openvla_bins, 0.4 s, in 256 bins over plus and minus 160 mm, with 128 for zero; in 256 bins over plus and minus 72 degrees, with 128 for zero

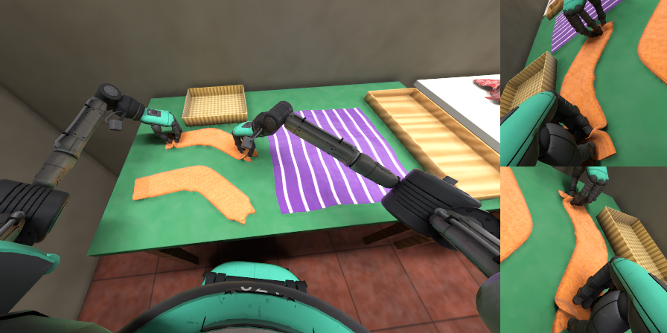R -24 -60 604, -1 57 82, -79 -51 34, 18, tips 15 19 125, 21 51 126, 4 53 126, -13 50 122, -28 53 109. L -292 -103 639, 4 56 82, -95 27 -14, 6, tips 14 -32 124, 21 -55 125, 4 -52 126, -12 -52 122, -28 -53 109. Base. Head 5 47. Camera 475, -1 -58 -82

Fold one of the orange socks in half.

126 125 124 128 128 128 0 129 151 122 127 118 124 128 123 125 128 128 128 129 127 128 130 125 124 128 128 128 0 128 122 128 128 133 128 128 130 128 128 129 128 129 129 128 128 128 128 128 128
